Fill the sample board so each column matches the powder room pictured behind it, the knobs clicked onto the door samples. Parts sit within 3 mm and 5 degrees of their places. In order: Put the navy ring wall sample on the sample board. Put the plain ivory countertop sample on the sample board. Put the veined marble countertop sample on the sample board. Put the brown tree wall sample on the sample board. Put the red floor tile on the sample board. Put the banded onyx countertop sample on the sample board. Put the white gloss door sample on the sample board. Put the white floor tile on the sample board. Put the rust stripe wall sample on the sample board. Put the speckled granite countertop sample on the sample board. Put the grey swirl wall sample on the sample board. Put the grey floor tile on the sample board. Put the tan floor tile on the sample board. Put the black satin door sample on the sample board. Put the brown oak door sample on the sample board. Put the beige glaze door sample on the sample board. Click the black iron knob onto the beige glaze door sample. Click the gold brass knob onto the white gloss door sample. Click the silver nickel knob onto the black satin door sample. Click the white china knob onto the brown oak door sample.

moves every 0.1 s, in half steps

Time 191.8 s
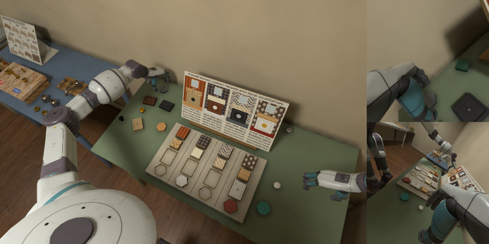C557 R604735311501600500416501554071t522512653i534603655m509603654e607664193 L435763485502600499436500423070t521488653i534397655m509397655e347690378

L495514542502466500500e524498512
L499528532502472502500
L500536526502480502500
L500542514502488500500
L501538504
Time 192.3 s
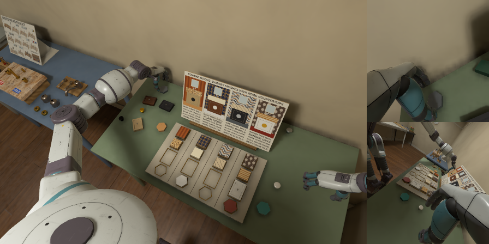C557 R605735311501600500416501554071t522512653i534603655m509603654e607664193 L434770493502600499455500411070t521488653i534397655m509397655e354692380

L500524500
hold
hold
hold
L502516498
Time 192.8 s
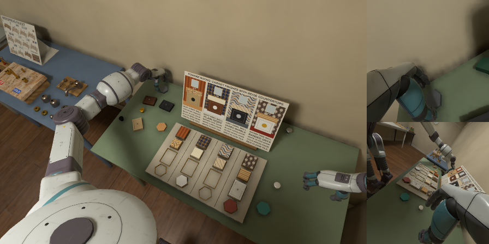C557 R604735311501600500416501554071t522512653i534603655m509603654e607664193 L434773493501600500455500411070t521488653i534397655m509397655e354694380

L502530498502502502500
L502536498
L502528500
L500516502
hold
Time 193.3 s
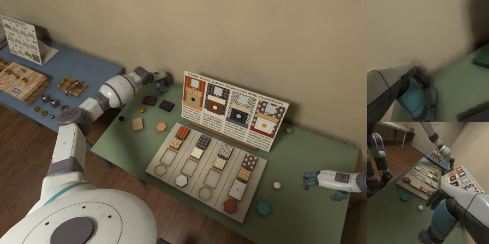C557 R604735311501600500416501554071t522512653i534603655m509603654e607664193 L435780493500600500454500411070t521488653i534397655m509397655e356697380

hold
hold
Lt500497500i500502500m500502500
L500502500t500494500i500505500m500506500
Lt500491500i500508500m500509500
Lt500489500i500510500m500510500
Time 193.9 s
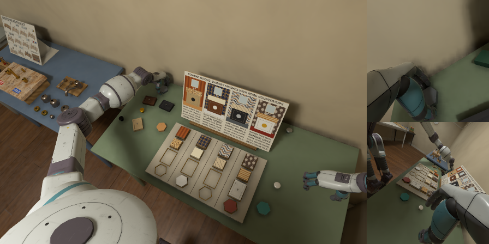C557 R604735311501600500416501554071t522512653i534603655m509603654e607664193 L435781493500600500454501411060t521482653i534402655m509403655e356697380

Lt500489500i500511500m500510500
Lt500501500i500505500m500506500
Lt500496499m500503498
L500498500t502481496i499508498m500508497
L500486500t503467493i498513497m499512496
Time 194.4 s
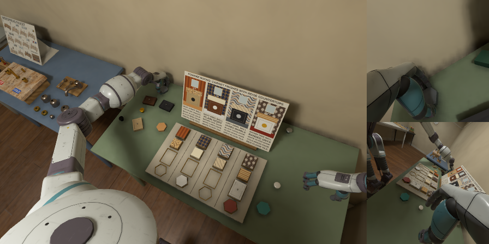C557 R604735311501600500416501554071t522512653i534603655m509603654e607664193 L435781493500600500454501411049t521478653i534409655m509409654e356697380

L500468498t503466491i498515496m499515495
L501446492500502500500t503465491i498518496m499518495
L503432480500506500500e468466499
L507434459500514500500e457464493
L509448437500522500500t503466491
